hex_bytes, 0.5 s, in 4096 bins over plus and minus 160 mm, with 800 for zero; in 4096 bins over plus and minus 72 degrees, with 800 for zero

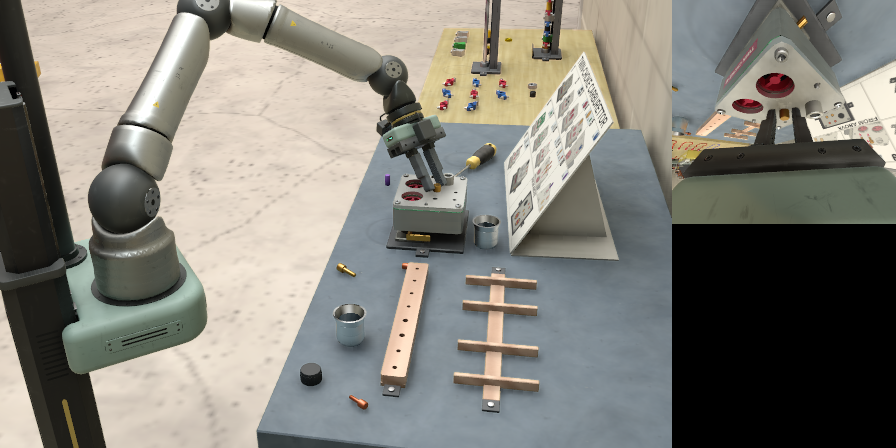R 162 642 1373, 36 81 -47, 79 0 61, 22. Base. Camera 746, -2 47 88, 100 4 0

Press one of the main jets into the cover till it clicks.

7E380181080899A7FCCC8800800800
